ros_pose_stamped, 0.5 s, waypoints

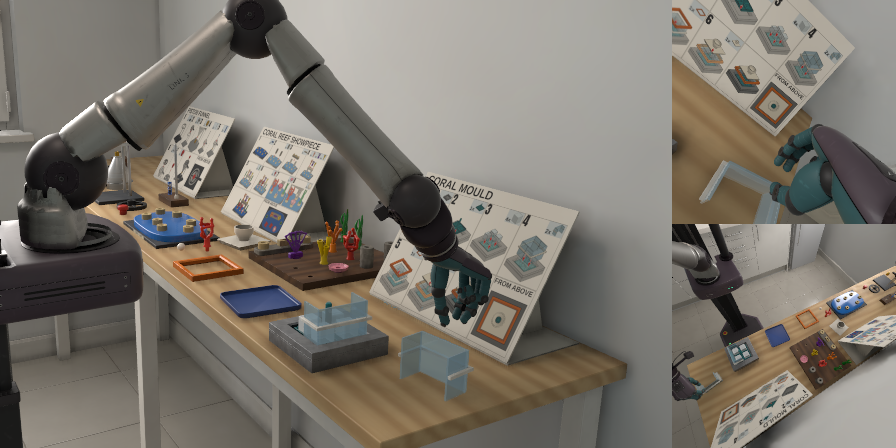R 594 -266 124, 0 0 -100, 100 7 0, 20, tips 15 29 124, 24 64 125, 7 65 125, -10 41 66, -21 39 60. Base. Camera -187 -1133 573, 52 82 -25, 85 -53 3
pose: {position: {x: 0.5940, y: -0.2663, z: 0.1238}, orientation: {x: -0.682, y: -0.731, z: -0.001, w: 0.002}}
gripper: {position: 0.0199}
thumb: {thumb_x: 0.0149, thumb_y: 0.0295, thumb_z: 0.1243}
index: {index_x: 0.0241, index_y: 0.0640, index_z: 0.1253}
middle: {middle_x: 0.0065, middle_y: 0.0648, middle_z: 0.1254}
ring: {ring_x: -0.0098, ring_y: 0.0406, ring_z: 0.0656}
little: {little_x: -0.0212, little_y: 0.0392, little_z: 0.0597}
base: {forward: 0.0000, left: 0.0000, turn_left: 0.000}

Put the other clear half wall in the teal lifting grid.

pose: {position: {x: 0.5926, y: -0.2502, z: 0.0696}, orientation: {x: -0.679, y: -0.734, z: 0.003, w: 0.000}}
gripper: {position: 0.0218}
thumb: {thumb_x: 0.0150, thumb_y: 0.0284, thumb_z: 0.1243}
index: {index_x: 0.0241, index_y: 0.0650, index_z: 0.1253}
middle: {middle_x: 0.0065, middle_y: 0.0658, middle_z: 0.1255}
ring: {ring_x: -0.0099, ring_y: 0.0407, ring_z: 0.0658}
little: {little_x: -0.0215, little_y: 0.0386, little_z: 0.0592}
base: {forward: -0.0001, left: 0.0002, turn_left: 0.000}
